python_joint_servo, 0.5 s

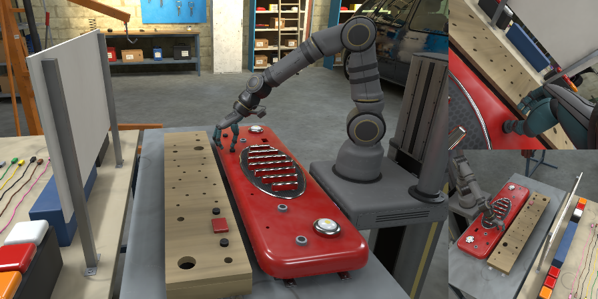R joints 27 6 -1 122 42 24 -63, 454 -137 945, 0 0 -100, 100 0 0, 23, tips 13 22 104, 18 57 106, 4 57 106. Torso joints 520. Base. Camera 623 846 1374, -15 -90 -41, -99 16 0
arm.servo_j([0.471, 0.099, -0.009, 2.134, 0.739, 0.426, -1.091])
arm.gripper.move(0.023)
arm.move_thumb(0.013, 0.022, 0.104)
arm.move_index(0.018, 0.057, 0.106)
arm.move_middle(0.004, 0.057, 0.106)
torso.move(0.520)
base.move(0.000, 0.000, 0.000)

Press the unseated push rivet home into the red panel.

arm.servo_j([0.481, 0.131, 0.002, 2.140, 0.799, 0.396, -1.158])
arm.gripper.move(0.022)
arm.move_thumb(0.013, 0.021, 0.104)
